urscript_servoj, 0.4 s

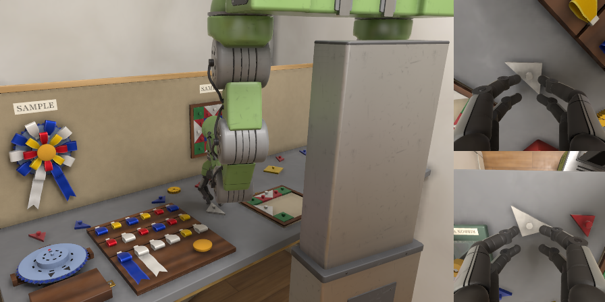R joints 37 -18 53 70 131 133 -12, 385 -423 907, 0 0 -100, -27 96 0, 32, tips 18 -24 146, 18 24 146, -18 24 147, -18 -24 147. L joints -15 -10 32 87 126 140 12, 436 105 895, 0 1 -100, 63 77 1, 27, tips 18 21 146, 18 -22 146, -18 -21 147, -18 21 146. Torso joints 804. Base. Camera -634 553 1452, 86 -40 -31, -41 -91 0
servoj([0.6390, -0.3147, 0.9255, 1.2276, 2.2839, 2.3254, -0.2039]) # right
rq_move(191) # right
set_thumb([0.018, -0.024, 0.146]) # right
set_index([0.018, 0.024, 0.146]) # right
set_middle([-0.018, 0.024, 0.147]) # right
set_ring([-0.018, -0.024, 0.147]) # right
servoj([-0.2587, -0.1815, 0.5619, 1.5212, 2.1925, 2.4400, 0.2017]) # left
rq_move(201) # left
set_thumb([0.018, 0.021, 0.146]) # left
set_index([0.018, -0.022, 0.146]) # left
set_middle([-0.018, -0.021, 0.147]) # left
set_ring([-0.018, 0.021, 0.146]) # left
set_torso([0.804])
set_base([0.000, 0.000, 0.0000])

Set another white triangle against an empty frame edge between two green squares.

set_middle([-0.018, 0.024, 0.146]) # right
set_ring([-0.018, -0.024, 0.146]) # right
servoj([-0.2589, -0.1685, 0.5223, 1.5182, 2.2300, 2.3865, 0.2405]) # left
rq_move(222) # left
set_thumb([0.018, 0.015, 0.146]) # left
set_index([0.018, -0.016, 0.146]) # left
set_middle([-0.018, -0.013, 0.147]) # left
set_ring([-0.018, 0.015, 0.146]) # left
set_base([0.000, 0.000, 0.0001])
